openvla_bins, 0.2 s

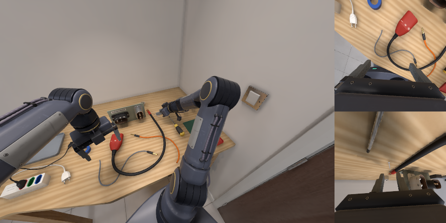R -58 4 811, -65 21 73, -53 56 -64, 33. L -249 140 441, 0 75 67, 70 -48 54, 110. Camera 594, 0 -75 -67

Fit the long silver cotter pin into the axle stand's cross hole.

128 138 138 128 128 128 46 128 128 128 128 128 128 255
